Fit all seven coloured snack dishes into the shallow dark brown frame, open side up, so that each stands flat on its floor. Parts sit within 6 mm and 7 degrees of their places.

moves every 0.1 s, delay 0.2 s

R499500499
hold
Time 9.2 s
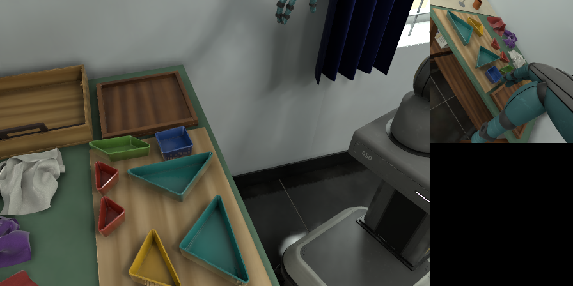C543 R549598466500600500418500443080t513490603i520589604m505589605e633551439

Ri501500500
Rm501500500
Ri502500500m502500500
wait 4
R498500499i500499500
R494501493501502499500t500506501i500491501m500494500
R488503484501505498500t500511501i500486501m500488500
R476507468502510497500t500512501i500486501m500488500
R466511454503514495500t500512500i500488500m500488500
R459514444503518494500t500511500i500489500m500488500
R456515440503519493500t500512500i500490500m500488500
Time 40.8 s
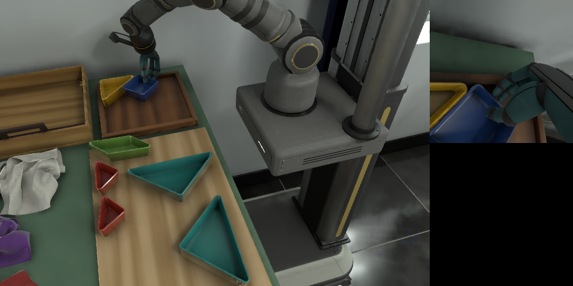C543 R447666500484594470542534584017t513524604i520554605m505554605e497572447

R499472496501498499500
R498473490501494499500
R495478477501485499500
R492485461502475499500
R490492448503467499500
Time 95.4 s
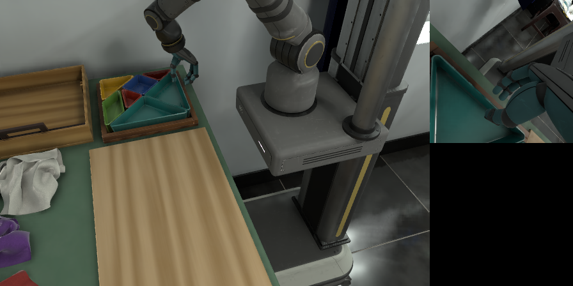C543 R474655483470595491591531527028t512519605i520560605m505560605e514559434

R476461466t500482499i499517500m500518500
R481470473t500487498i500512499m500513500
R487479482
R493489491i500502499
hold
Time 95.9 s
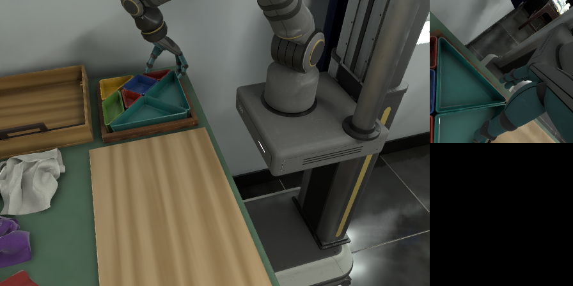C543 R465640470470595491591531527078t512494604i520585606m505585606e520557431

Rm500501500
hold
hold
hold
hold
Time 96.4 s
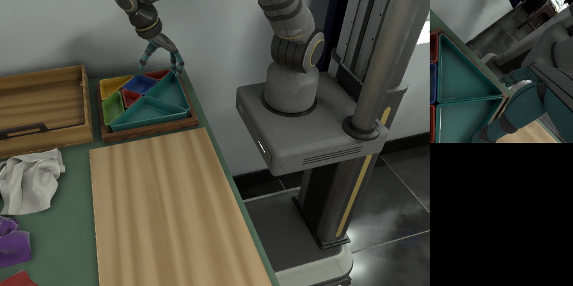C543 R462636466470595491591531527080t512490603i520586605m505589606e520557431

hold
hold
hold
hold
hold
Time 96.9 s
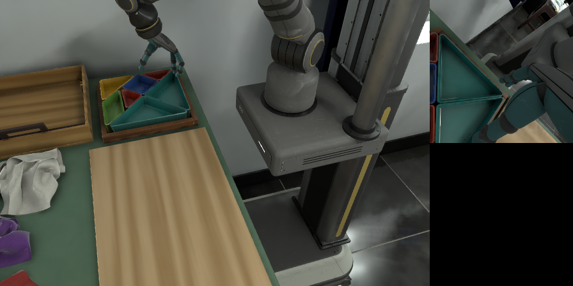C543 R462636466470595491591531527080t512490603i520585605m505590606e520557431

hold
hold
hold
hold
hold
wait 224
done
